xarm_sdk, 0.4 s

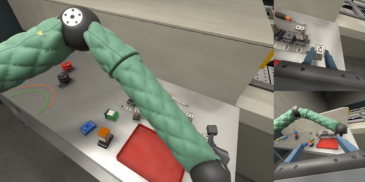R 591 -187 265, 38 92 -9, 92 -39 -2, 110. L 954 87 73, 58 58 -58, 71 -71 0, 34. Camera 630 -95 564, 20 70 -68, 97 -25 2
right.set_servo_cartesian([591.1, -187.2, 265.1, -169.1, -85.0, 56.4])
right.set_gripper_position(850)
left.set_servo_cartesian([954.3, 87.2, 73.0, 179.8, -54.8, 45.2])
left.set_gripper_position(264)

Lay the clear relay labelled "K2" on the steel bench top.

right.set_servo_cartesian([590.7, -187.1, 265.4, -170.3, -85.0, 57.6])
left.set_servo_cartesian([953.5, 86.9, 58.0, 179.5, -55.1, 45.4])
left.set_gripper_position(3)
